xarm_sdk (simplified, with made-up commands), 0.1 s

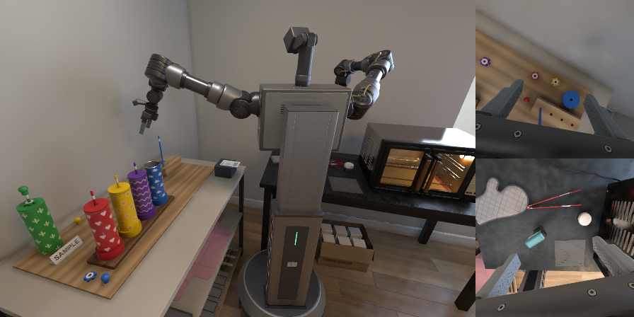R 564 -387 1184, 0 0 -100, 0 -100 0, 110. L 264 819 1148, 1 43 -90, 100 3 3, 92. Base. Camera -942 248 1532, 90 2 -43, 3 -100 0
right.set_servo_cartesian([563.9, -387.2, 1184.1, 180.0, 0.0, 0.0])
right.set_gripper_position(850)
left.set_servo_cartesian([263.8, 819.0, 1147.5, 178.1, -25.7, 92.8])
left.set_gripper_position(710)
base.move(0.0, 0.0, 0.0)

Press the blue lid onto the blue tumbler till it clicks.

right.set_servo_cartesian([563.7, -386.5, 1184.4, 180.0, 0.0, 0.0])
left.set_servo_cartesian([301.3, 813.7, 1103.6, 178.3, -26.4, 88.2])
base.move(-0.1, 0.0, 0.0)
